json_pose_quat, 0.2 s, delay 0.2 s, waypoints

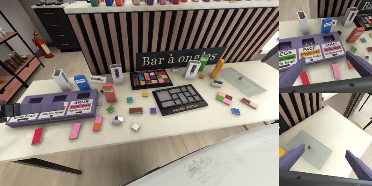R 283 -741 180, 26 -56 -79, -91 -42 0, 128. L 439 208 135, 52 -37 -77, -35 -91 21, 128. Base. Camera 144 -28 430, 62 -24 -74, -35 -94 0
{"right": {"position": [0.283, -0.741, 0.180], "rotation": [0.175, 0.798, -0.508, 0.273], "gripper": 0.128}, "left": {"position": [0.439, 0.208, 0.135], "rotation": [0.156, 0.930, -0.136, 0.305], "gripper": 0.128}, "base": [0.000, 0.000, 0.000]}

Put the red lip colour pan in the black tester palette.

{"right": {"position": [0.283, -0.741, 0.181], "rotation": [0.177, 0.797, -0.506, 0.277]}, "left": {"position": [0.438, 0.223, 0.132], "rotation": [0.159, 0.930, -0.137, 0.303], "gripper": 0.088}}
